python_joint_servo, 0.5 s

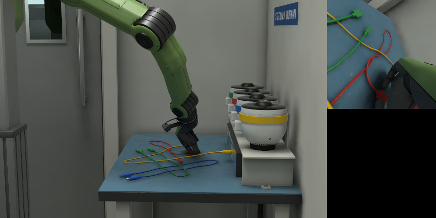R joints -43 60 78 5 26, 264 -572 2, 15 -42 -89, 93 36 -2, 13, tips 17 27 107, 17 67 108, 7 43 71, -10 41 63. Torso joints 806. Base. Camera -1367 -543 406, 99 4 -16, 4 -100 -1
arm.servo_j([-0.747, 1.039, 1.353, 0.079, 0.454])
arm.gripper.move(0.013)
arm.move_thumb(0.017, 0.027, 0.107)
arm.move_index(0.017, 0.067, 0.108)
arm.move_middle(0.007, 0.043, 0.071)
arm.move_ring(-0.010, 0.041, 0.063)
torso.move(0.806)
base.move(0.000, 0.000, 0.000)

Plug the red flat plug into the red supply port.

arm.servo_j([-0.886, 1.195, 1.500, -0.025, 0.622])
arm.move_thumb(0.017, 0.026, 0.107)
arm.move_index(0.018, 0.066, 0.108)
arm.move_middle(0.007, 0.043, 0.074)
arm.move_ring(-0.010, 0.041, 0.066)
